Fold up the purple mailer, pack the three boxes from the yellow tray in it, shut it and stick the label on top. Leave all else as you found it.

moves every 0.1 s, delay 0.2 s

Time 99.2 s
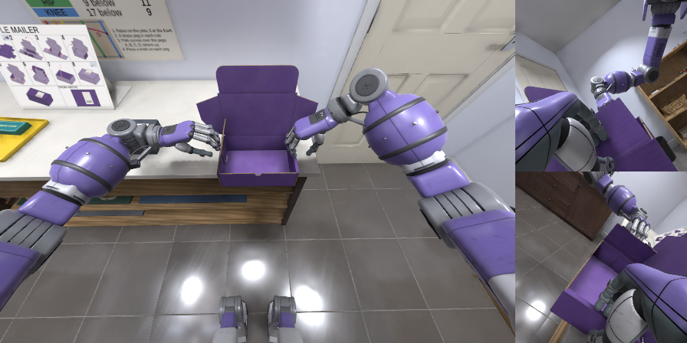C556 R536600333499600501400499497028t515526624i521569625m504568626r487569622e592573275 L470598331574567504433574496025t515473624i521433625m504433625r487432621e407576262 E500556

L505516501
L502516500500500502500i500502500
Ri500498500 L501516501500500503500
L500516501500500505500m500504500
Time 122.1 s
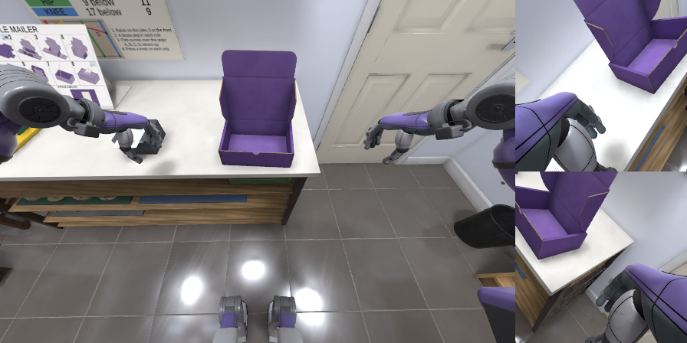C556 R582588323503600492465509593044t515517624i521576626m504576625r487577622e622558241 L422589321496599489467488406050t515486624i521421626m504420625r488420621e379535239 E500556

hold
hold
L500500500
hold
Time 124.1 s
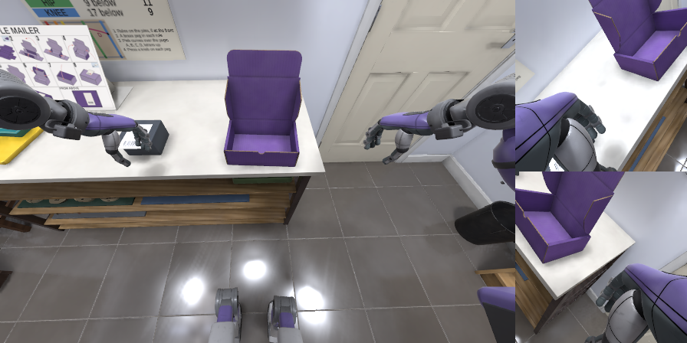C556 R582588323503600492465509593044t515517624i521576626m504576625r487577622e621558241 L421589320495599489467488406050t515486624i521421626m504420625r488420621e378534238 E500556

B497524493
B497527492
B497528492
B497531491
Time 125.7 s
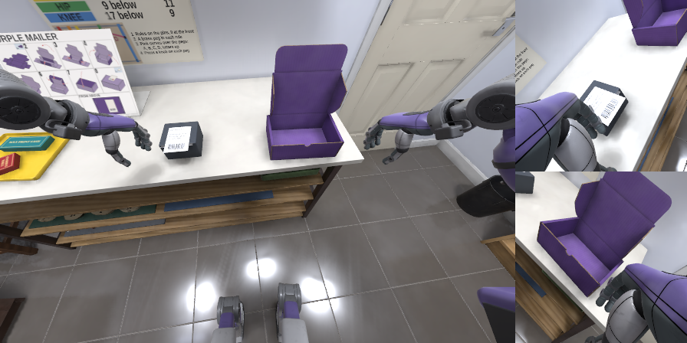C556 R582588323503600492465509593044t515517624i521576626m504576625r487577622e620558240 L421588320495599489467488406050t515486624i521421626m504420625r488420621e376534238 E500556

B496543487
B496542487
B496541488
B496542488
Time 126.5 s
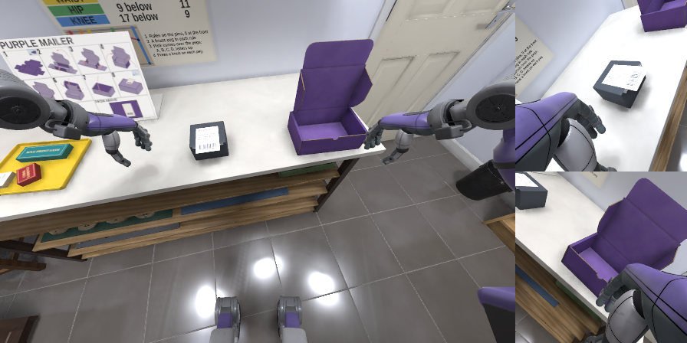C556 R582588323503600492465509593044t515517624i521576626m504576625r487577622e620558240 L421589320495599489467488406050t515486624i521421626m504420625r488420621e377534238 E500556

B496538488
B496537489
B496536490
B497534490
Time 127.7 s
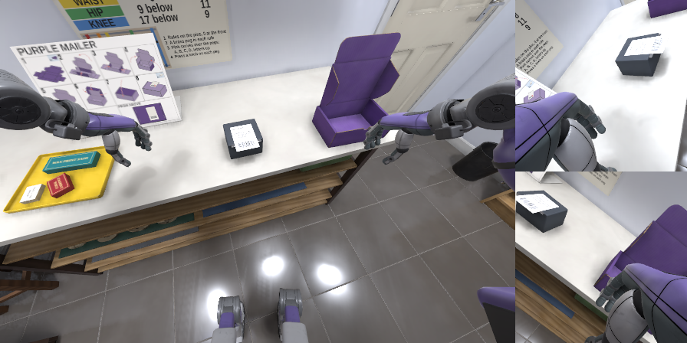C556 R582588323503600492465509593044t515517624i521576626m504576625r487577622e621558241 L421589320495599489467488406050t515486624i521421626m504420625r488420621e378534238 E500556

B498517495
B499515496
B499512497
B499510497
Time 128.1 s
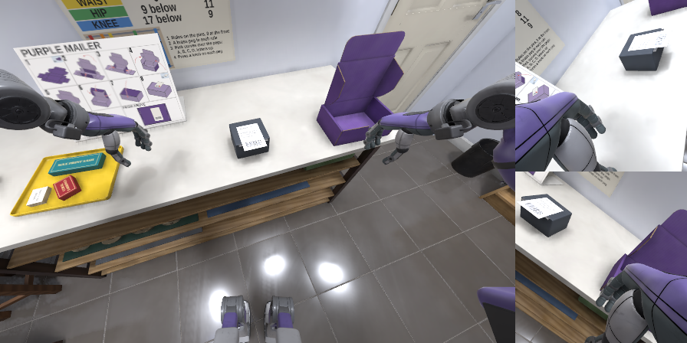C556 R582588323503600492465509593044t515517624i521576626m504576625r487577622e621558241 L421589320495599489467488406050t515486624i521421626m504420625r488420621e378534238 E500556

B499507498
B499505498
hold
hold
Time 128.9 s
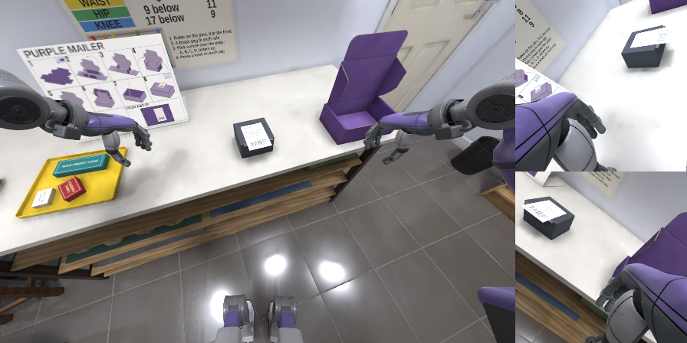C556 R582588323503600492465509593044t515517624i521576626m504576625r487577622e622558241 L421589320495599489467488406051t515486624i521421626m504420625r488420621e379534238 E500556

Lt500521500i502481500m501481501r501536473
Lt500521498i502483499m502478500r502534455
Li502488498m502483499r502519456
Li501493498r501506476
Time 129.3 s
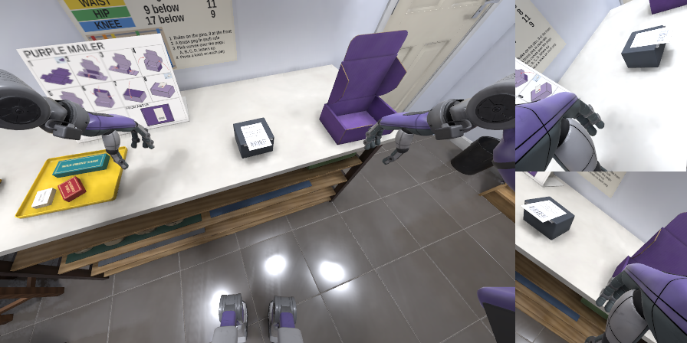C556 R582588323503600492465509593044t515517624i521576626m504576625r487577622e622558241 L421589320495599489467488406089t515506625i523401626m505402627r489455594e379534238 E500556

Lt501503499r501501492
Lr500500496
Lr500499496
hold
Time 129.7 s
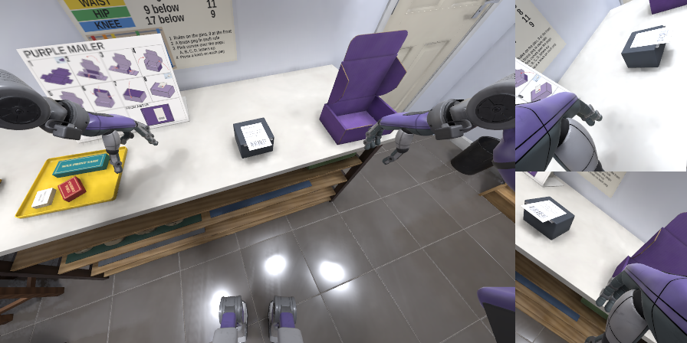C556 R582588323503600492465509593044t515517624i521576626m504576625r487577622e622558241 L421589320495599489467488406096t515512623i524397625m506394626r490461569e379534238 E500556

hold
hold
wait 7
L474507507502493500500t500491502i500502501m500503500
L448513513503485500500t500489501i500504500m500509499
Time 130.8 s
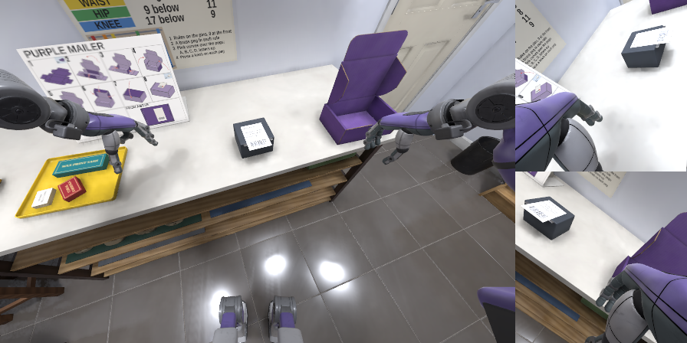C556 R582588323503600492465509593044t515517624i521576626m504576625r487577622e622558241 L421589320495599489467488406096t515513623i524397625m506394626r490460566e379534238 E500556

L434513513503482499500m500511500
L433508511504482499500t499496500i500503500m500505500
L431503509504482500500i500504500m500503500
L433502506504483500500
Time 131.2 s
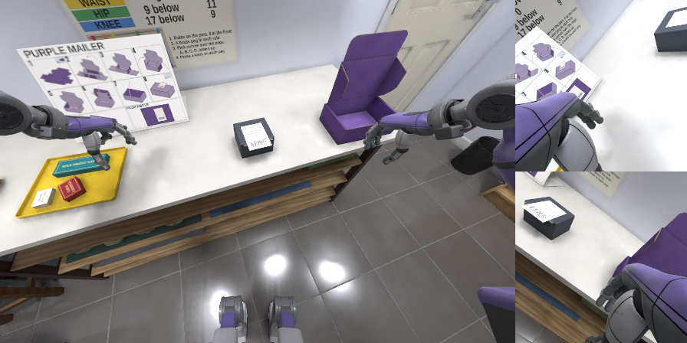C556 R582588323503600492465509593044t515517624i521576626m504576625r487577622e622558241 L397593325499600492489492401085t515502624i524401625m506403625r490460566e378531233 E500556

L435509503504484500500m500502500
L437518500503485500500
L439527498503486501500
L446530497503488501500
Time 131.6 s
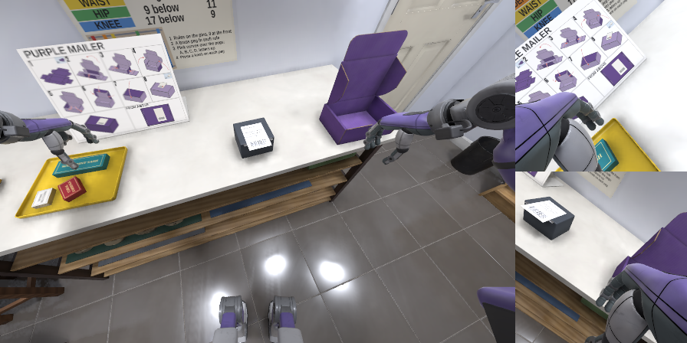C556 R582588323503600492465509593044t515517624i521576626m504576625r487577622e622558241 L370597326501600497513497401082t515502624i523405626m506405625r490460566e377531231 E500556

L465522498502492501500
L487509499
hold
hold
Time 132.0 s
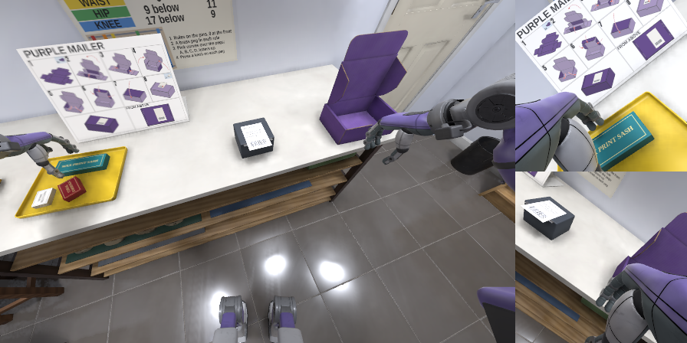C556 R582588323503600492465509593044t515517624i521576626m504576625r487577622e622558241 L355605325500600500525500403082t515502624i523405626m506405625r490460566e378534233 E500556

hold
L497508512t500496500i500502500m500503500
L495517523t500495500i500504500m500504500
L497524522
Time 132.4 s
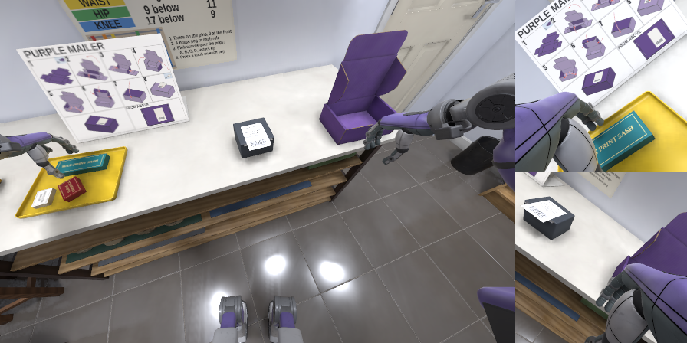C556 R582588323503600492465509593044t515517624i521576626m504576625r487577622e622558241 L354606327499600500525500403081t515501624i523406626m506406625r490460566e378536235 E500556

L498524514t501492501i500503500m500504500r500500499e507517521
L498521506t500499500i500501500m500501500r501500500
L499516502t500501500r500500501
L500511500r500500501
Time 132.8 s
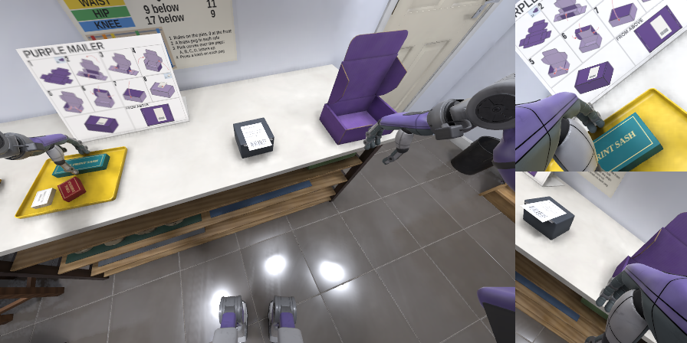C556 R582588323503600492465509593044t515517624i521576626m504576625r487577622e622558241 L353615333500600500524500403069t515494625i523410626m506410625r490460566e381544243 E500556

hold
L500501500
hold
Lt500497500i500502500m500503500
Lt500492500i500507500m500508500
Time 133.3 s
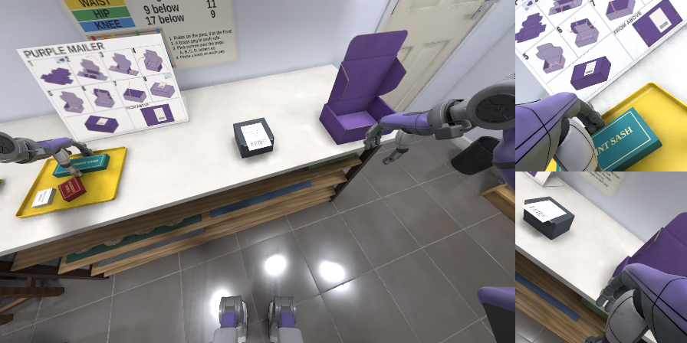C556 R582588323503600492465509593044t515517624i521576626m504576625r487577622e622558241 L353618333500600500525500403072t515497624i523410626m506410625r490460567e382545244 E500556

Lt500488500i500511500m500512500
Lt500489500i500511500m500512500
Lt500491500i500505500m500505500
Lt500499500i500499500m500501500r500500499
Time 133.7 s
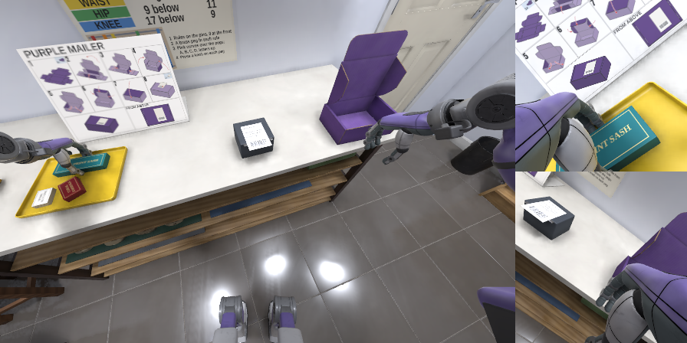C556 R582588323503600492465509593044t515517624i521576626m504576625r487577622e622558241 L353618333500600500525500403055t515489625i523419626m506419626r490460567e382545244 E500556

Lt500494500i500501500m500502499r500500498
Lt501489499i500504500m500505499r500500497
Lr500500497
Lt501488498i500506499m500507498r500500497
Lt500488499i499507499m500508499r500500497
Lr500500497
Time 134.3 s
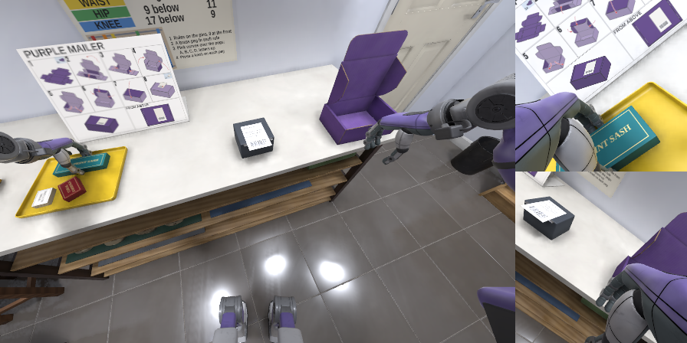C556 R582588323503600492465509593044t515517624i521576626m504576625r487577622e622558241 L353618333500600500525500403053t515487624i524419626m506419625r490460563e382545244 E500556

Lm500507499r500500497
L501497500
L502482501i500505500r500499497
L506466503
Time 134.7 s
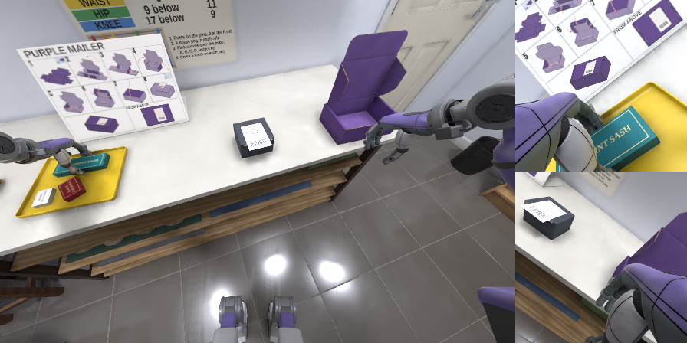C556 R582588323503600492465509593044t515517624i521576626m504576625r487577622e622558241 L353618333500600500525500403053t515488625i523420625m506420626r490460559e382545244 E500556

L519456507
L534458512r500499499
L545463515
L551469516
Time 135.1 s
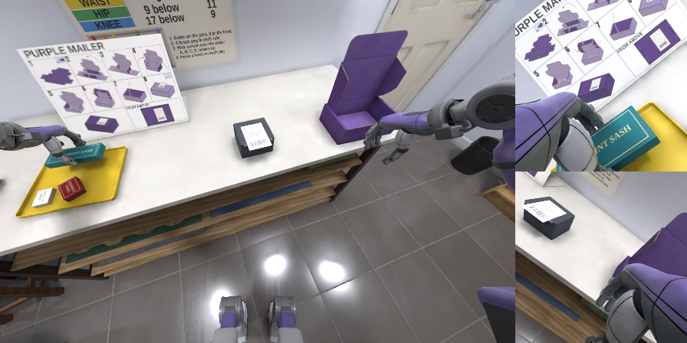C556 R582588323503600492465509593044t515517624i521576626m504576625r487577622e622558241 L361603336499600500525500403053t515488625i524420626m506420626r490459557e380539241 E500556

L556480514r500499499
L560489512500499499500
L563496511e506506517
L565499510
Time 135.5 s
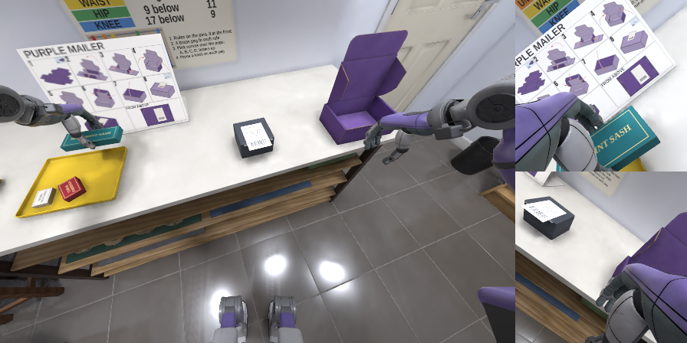C556 R582588323503600492465509593044t515517624i521576626m504576625r487577622e622558241 L387593343500600500526500403053t515488625i524420626m506420626r490457556e381539244 E500556

L566500508
L566500506
L566499502500499500500
L566500497
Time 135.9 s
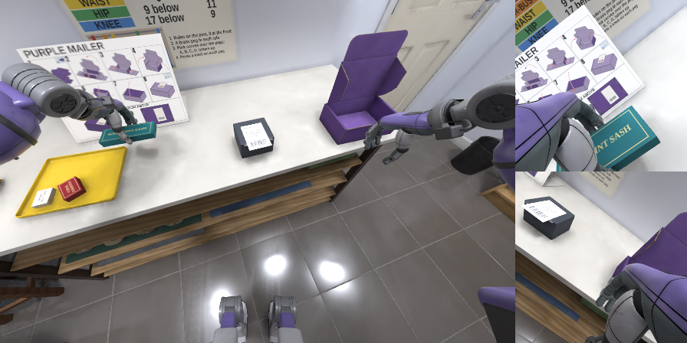C556 R582588323503600492465509593044t515517624i521576626m504576625r487577622e622558241 L410593346500600500526500403053t515488625i524420626m506420626r490457556e385544253 E500556

L565500493e519513527
L566500491e522512529
L565500489e526513530
L565500487499499499500e531515531
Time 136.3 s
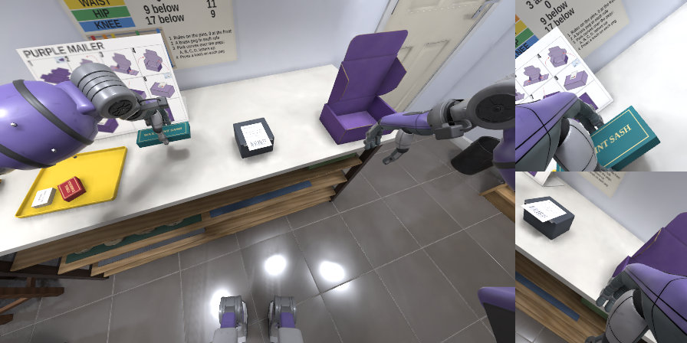C556 R582587323503600492465509593044t515517624i521576626m504576625r487577622e622558241 L438593344500600500527500404053t515488625i524420626m506420626r490457556e393549265 E500556

L564501484e534515530
L558500482500499500500e534513526
L537500487
Lt501487498
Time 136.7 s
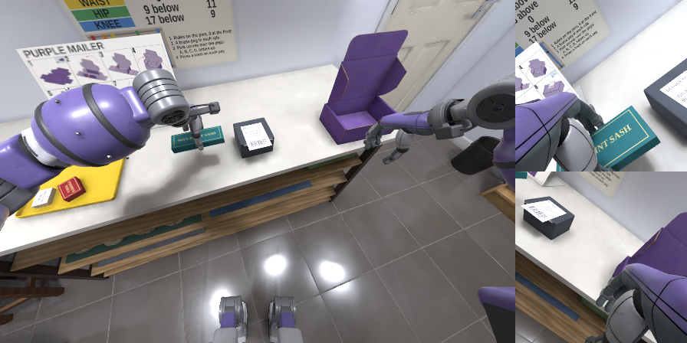C556 R582588323503600492465509593044t515517624i521576626m504576625r487577622e622558241 L464593338500600500528500404053t515488625i524420626m506420626r490457556e406556277 E500556

hold
L499500500
hold
B500498500
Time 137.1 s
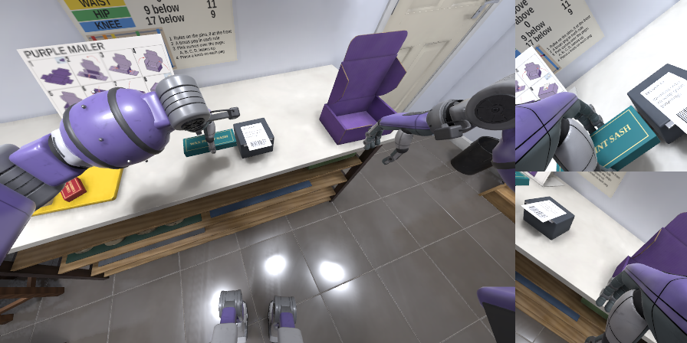C556 R582588323503600492465509593044t515517624i521576626m504576625r487577622e622558241 L468593337500600500528500404053t515488624i524420626m507420626r490457556e408557278 E500556

B501495500
B502492500
B503488500
B504484500
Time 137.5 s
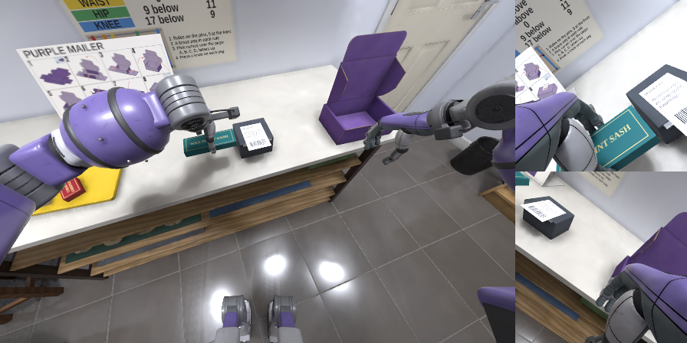C556 R582588323503600492465509593044t515517624i521576626m504576625r487577622e622558241 L468593337500600500528500404053t515488624i524420626m507420626r490457556e408557279 E500556

B504481499
B505478499
B506475500
B506472500
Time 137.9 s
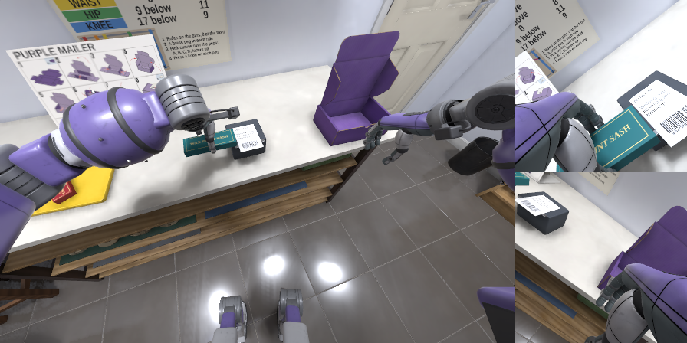C556 R582588323503600492465509593044t515517624i521576626m504576625r487577622e622558241 L468593337500600500528500404053t515488624i524420626m507420626r490457556e408557278 E500556

B507469500
B507466499
B508465499
B508463499
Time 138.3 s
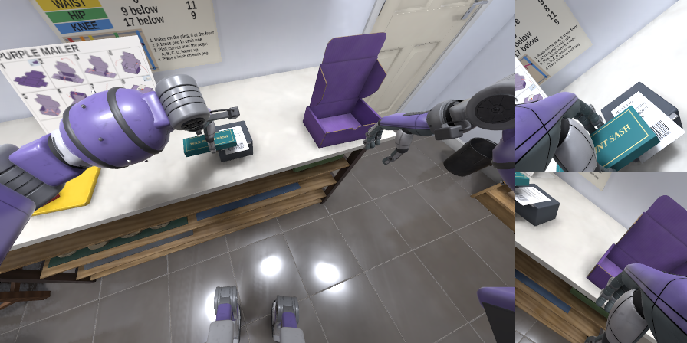C556 R582588323503600492465509593044t515517624i521576626m504576625r487577622e620558241 L468593337500600500528500404053t515488624i524420626m507420626r490457556e406557278 E500556

B509462500
B509460500
B509460500
B509460499
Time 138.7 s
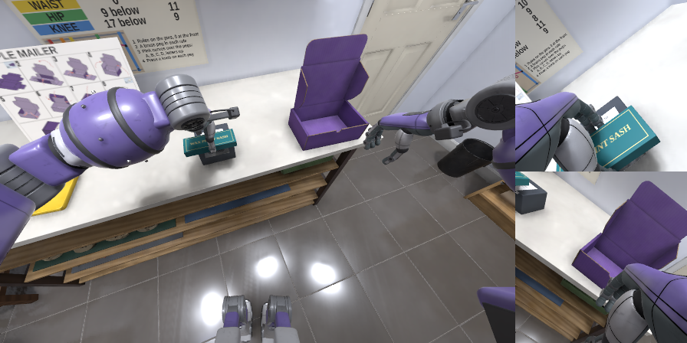C556 R582588323503600492465509593044t515517624i521576626m504576625r487577622e622558241 L468593337500600500528500404053t515488624i524420626m507420626r490457556e408557278 E500556

B509460499
B509460500
B509460500
B508461500
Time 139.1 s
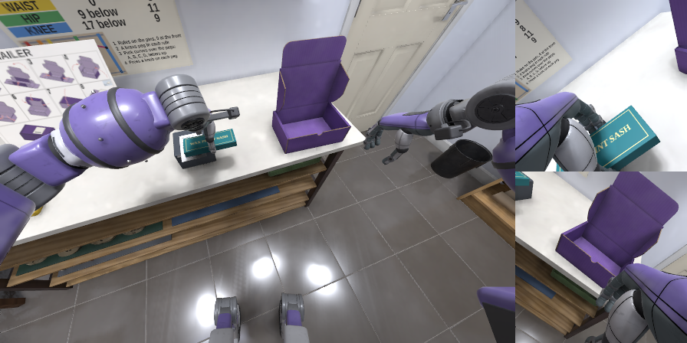C556 R582588323503600492465509593044t515517624i521576626m504576625r487577622e620558240 L467593337500600500528500404053t515488624i524420626m507420626r490457556e406557278 E500556

B508461499
B508463499
B508465499
B508467500
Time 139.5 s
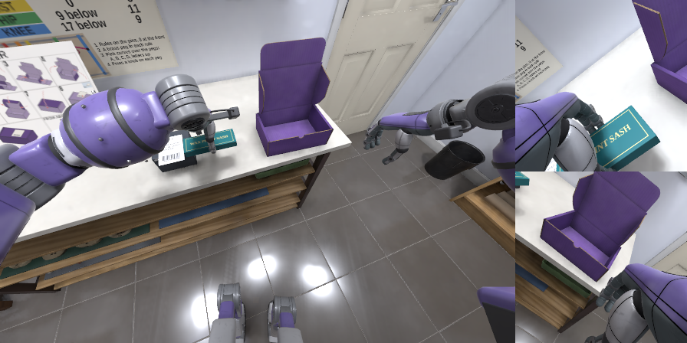C556 R582588323503600492465509593044t515517624i521576626m504576625r487577622e622558241 L467593337500600500528500404053t515488624i524420626m507420626r490457556e408557279 E500556

B507469500
B506472500
B506474500
B505478500
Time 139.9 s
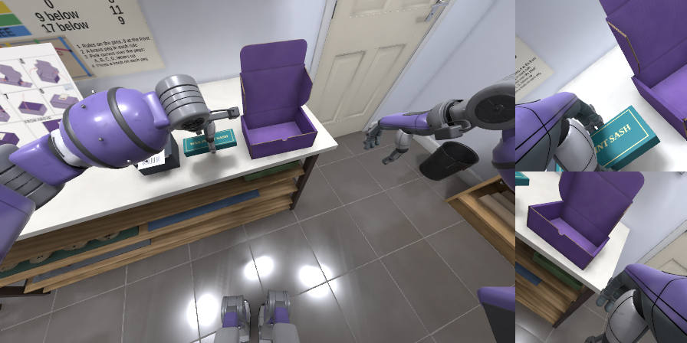C556 R582588323503600492465509593044t515517624i521576626m504576625r487577622e622558241 L467593337500600500528500404053t515488624i524420626m507420626r490457556e408557278 E500556

B504481499
B503484499
B503488500
B502492500
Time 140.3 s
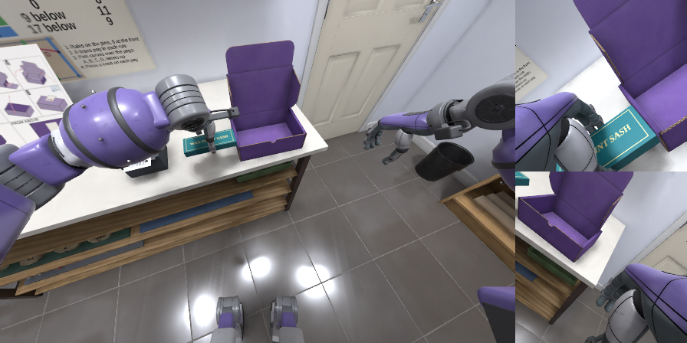C556 R582588323503600492465509593044t515517624i521576626m504576625r487577622e622558241 L467593337500600500528500404053t515488624i524420626m507420626r490457556e408557278 E500556

B501495500
Lt501488499
hold
hold
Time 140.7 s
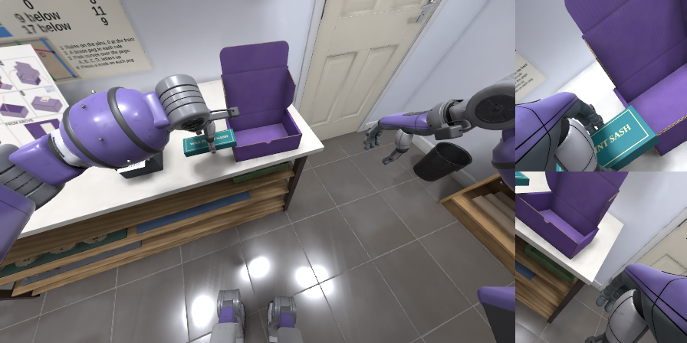C556 R582588323503600492465509593044t515517624i521576626m504576625r487577622e622558241 L467593337500600500528500404053t515488624i524420626m507420626r490457556e408557278 E500556

hold
hold
hold
L519500507
L539501514
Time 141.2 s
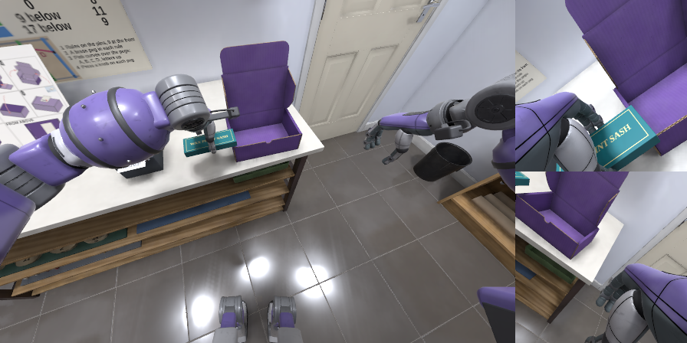C556 R582588323503600492465509593044t515517624i521576626m504576625r487577622e622558241 L468593337500600500528500404053t516488624i524420626m507420626r490457556e408557278 E500556

L550502518
L549502518e545501524
L548501517e545498521
L546501518e545497517
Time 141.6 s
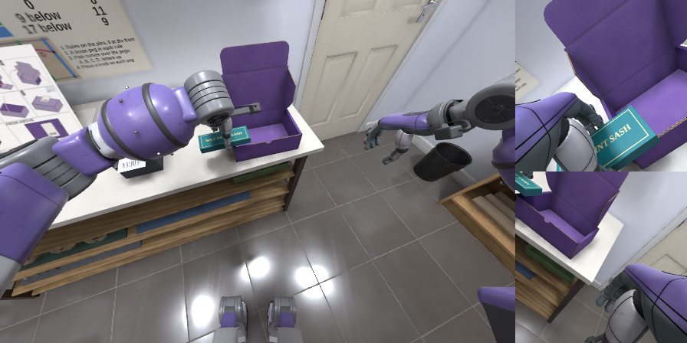C556 R582588323503600492465509593044t515517624i521576626m504576625r487577622e622558241 L483594343500600500528500404053t516488624i524420626m507420626r490457556e424559288 E500556

L541503524
L531507530
L519511536
L509516538
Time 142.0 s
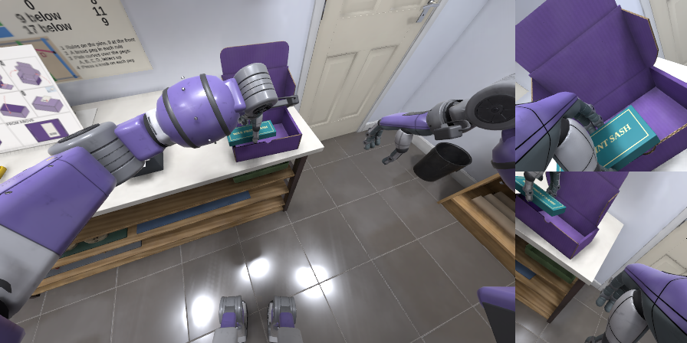C556 R582588323503600492465509593044t515517624i521576626m504576625r487577622e622558241 L501595352500600499528500404053t516488624i524420626m507420626r490457556e443557295 E500556

L503526530
L500534517
L499538507e505512495
L499535503
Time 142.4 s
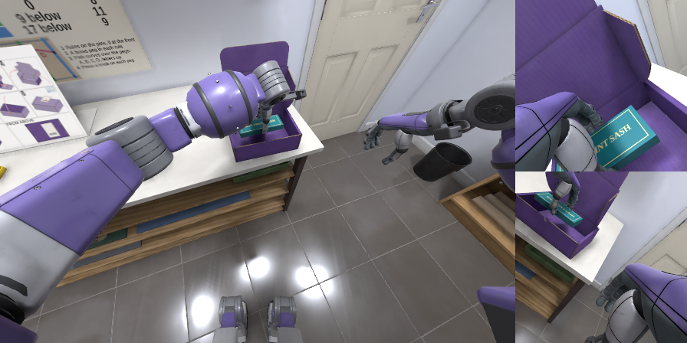C556 R582588323503600492465509593044t515517624i521576626m504576625r487577622e622558241 L505604365500600499528499404053t516488624i524420626m507420626r490457556e452558295 E500556

L499529501
L499521500
L499510500
hold
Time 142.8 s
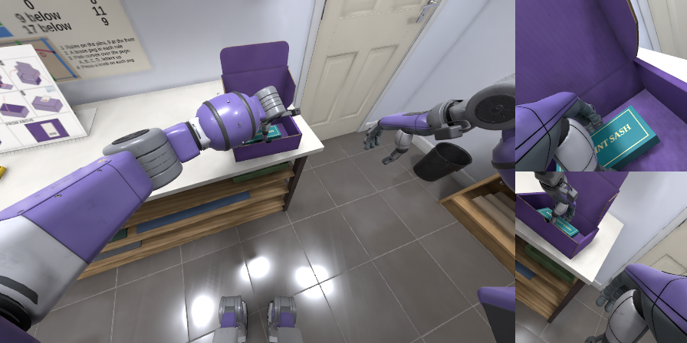C556 R582588323503600492465509593044t515517624i521576626m504576625r487577622e622558241 L504617367500600500528500404053t516488624i524420626m507420626r490457556e454562293 E500556

L500500500
hold
Lt500491500i500504500m500505499
Lt500497500i500501500m500502500
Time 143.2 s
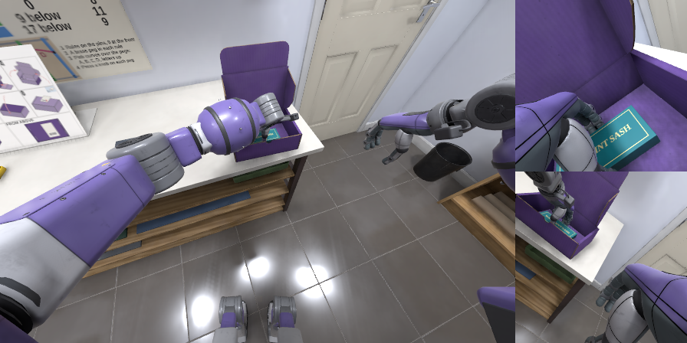C556 R582588323503600492465509593044t515517624i521576626m504576625r487577622e622558241 L504619367500600500528500404053t516488624i524420626m507420626r490457556e454563293 E500556

Lt500501500i500499500m500499500
Lt500501500i500498500m500498500
Lt500501500i500498500m500498500
Lt500502500i500497500m500498500
Lt500505500i500495500m500494500r500501502
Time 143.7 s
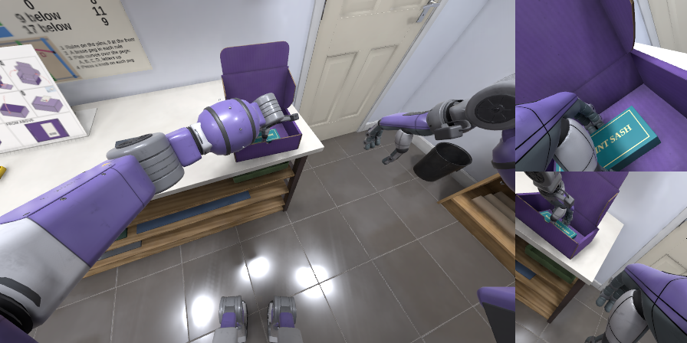C556 R582588323503600492465509593044t515517624i521576626m504576625r487577622e622558241 L504619367500600500528500404057t516490624i524418626m507418626r490457556e454563293 E500556

Lt500508500i500492500m500491500r500501505
Lt500506500r500501505
Lr500501506
Lr500501505
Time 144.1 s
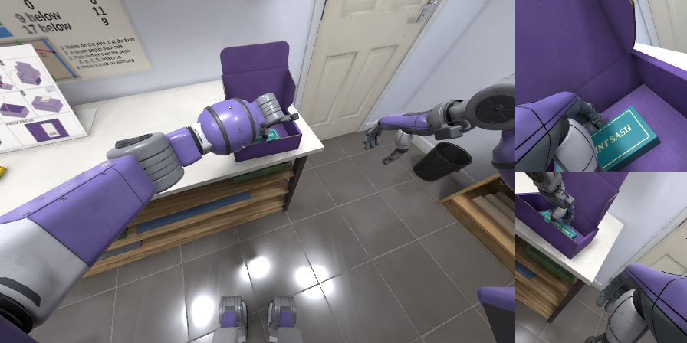C556 R582588323503600492465509593044t515517624i521576626m504576625r487577622e622558241 L504619367500600500528500404070t515496624i524411626m507411626r490458559e454563293 E500556

Lr500501504
hold
Lr500500501
L500498500r500500501
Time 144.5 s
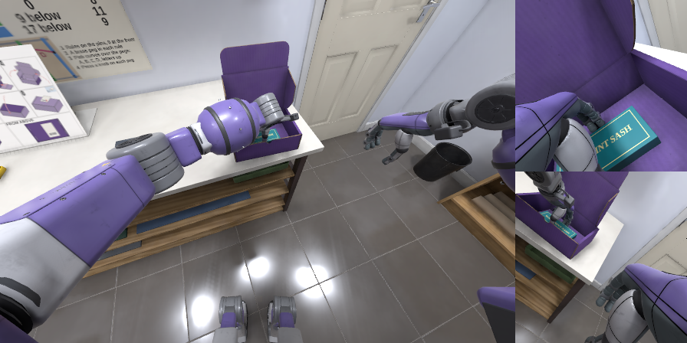C556 R582588323503600492465509593044t515517624i521576626m504576625r487577622e622558241 L504619367500600500528500404074t515498624i524409626m507409626r490460565e454563293 E500556

L500493500
L500485500
L500473499
L500463497
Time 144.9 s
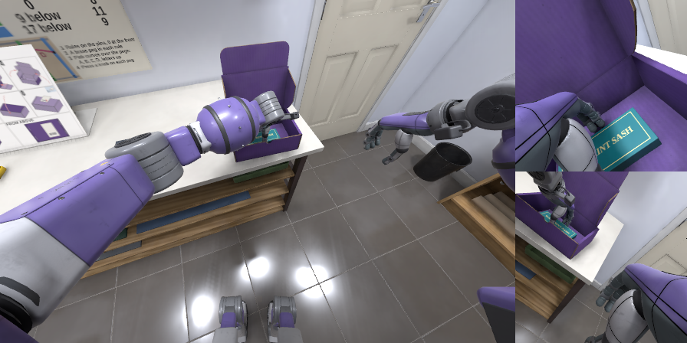C556 R582588323503600492465509593044t515517624i521576626m504576625r487577622e622558241 L504614366500600500528500404074t515498624i524409626m507409626r490460566e453562294 E500556

L498460488e485486506
L496464476e479489503
L490473466
L482479460
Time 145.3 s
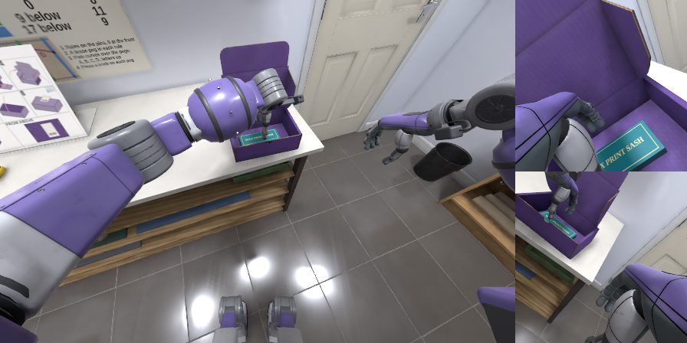C556 R582588323503600492465509593044t515517624i521576626m504576625r487577622e622558241 L504600362500600501528500404074t515498624i524409626m507409626r490460566e447557295 E500556

L466489463
L451493467
L442497471499502500500e439499477
L438497471500506500500e434494469
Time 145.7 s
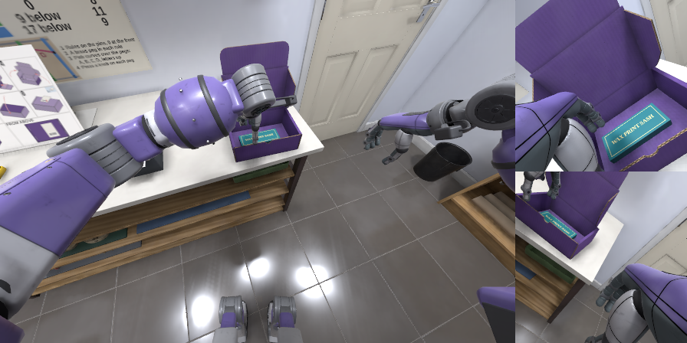C556 R582588323503600492465509593044t515517624i521576626m504576625r487577622e622558241 L488594345500600501528501404074t515498624i524409626m507409626r490460566e430559290 E500556

L439497467502514501500e428490457
L443496464503521501500e428484445
L444496460504526500500e428474431
L447495460505528500500e435464423
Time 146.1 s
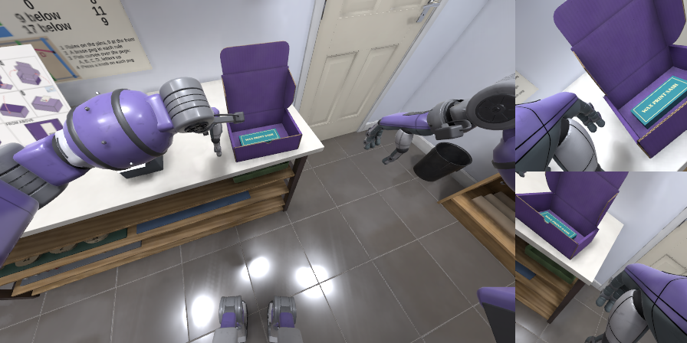C556 R582588323503600492465509593044t515517624i521576626m504576625r487577622e622558241 L467592333500600504510504401074t515498624i524409626m507409626r490460566e402555273 E500556

L467497472503519500500
L488498489
hold
L500501502
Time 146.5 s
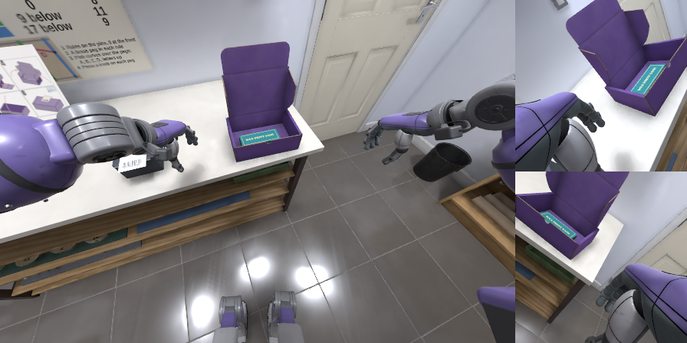C556 R582588323503600492465509593044t515517624i521576626m504576625r487577622e622558241 L453591322502600509484509402074t515498624i524409626m507409626r490460566e385545252 E500556

L500501501500500500500
B499502500
B499505500
B498509500
